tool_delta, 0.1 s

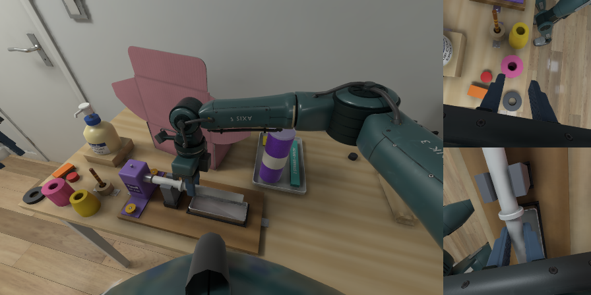R -75 427 286, -3 98 -17, 24 17 96, 20. L -533 349 321, 46 88 -16, -32 -1 -95, 37. Base. Head -3 44. Camera 531, 0 70 72, 100 0 0

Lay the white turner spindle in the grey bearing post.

R501500501499500500517 L500500500 B500500500
